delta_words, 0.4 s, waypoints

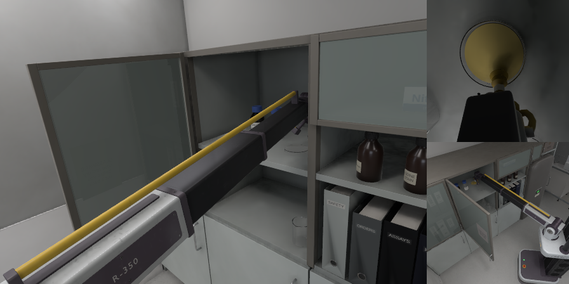R 408 370 1124, 28 89 35, 66 9 -75, 40. Camera 1504, -3 30 95, 100 9 0

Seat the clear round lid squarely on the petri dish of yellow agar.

R left 27 up 1 near 33
